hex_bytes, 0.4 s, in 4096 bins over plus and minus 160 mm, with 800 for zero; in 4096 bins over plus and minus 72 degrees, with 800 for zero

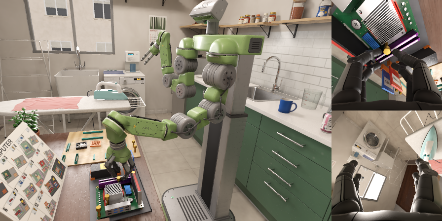R -125 143 1651, -45 62 65, -54 39 -75, 126, tips 18 -74 147, 18 74 147, -18 74 147, -18 -74 147. L -168 538 697, 0 98 18, -96 -6 29, 23, tips 19 20 147, 18 -19 147, -18 -21 147, -18 19 146. Base. Camera 1381, 1 34 94, 100 -4 0

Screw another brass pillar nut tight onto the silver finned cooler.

8008008008008008000008008008008008008008008008008008008006938C164C7A98215FACDA8008008008007F380980082D7F880080F801800800800
